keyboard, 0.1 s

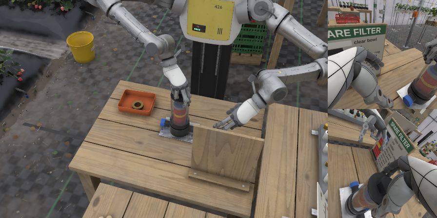R 45 957 964, 0 100 0, 47 0 -88, 86, tips 10 0 134, 26 102 135, 7 102 135, -11 43 71. L 217 983 855, -55 76 34, 53 0 85, 85, tips 10 0 134, 25 -101 136, 7 -101 135, -11 -44 71. Base. Camera 1186, -2 73 68, 100 2 0

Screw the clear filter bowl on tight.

R> x7 thumb 1 3 0 index 0 -3 0 middle 0 -4 0
